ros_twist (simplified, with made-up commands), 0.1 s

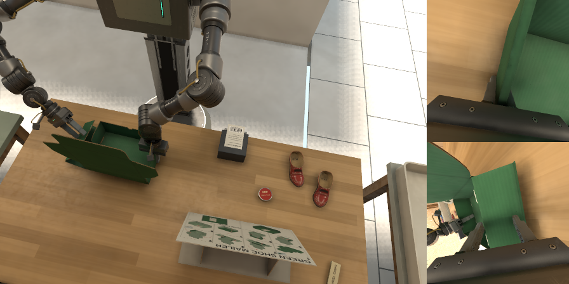R 514 -222 91, 27 67 -69, -5 -70 -71, 63. L 538 103 22, 17 0 -99, -6 -100 -1, 10. Base. Camera 1001 376 1144, -47 -3 -88, -17 98 5

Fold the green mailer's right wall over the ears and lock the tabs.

right_twist: {linear: {x: 0.002, y: 0.057, z: 0.029}, angular: {x: -0.19, y: 0.02, z: 0.00}}
right_gripper: {position: 0.068}
left_twist: {linear: {x: 0.000, y: 0.000, z: 0.000}, angular: {x: 0.00, y: 0.00, z: 0.00}}
left_gripper: {position: 0.009}
cmd_vel: {linear: {x: 0.000, y: 0.000}, angular: {z: 0.00}}
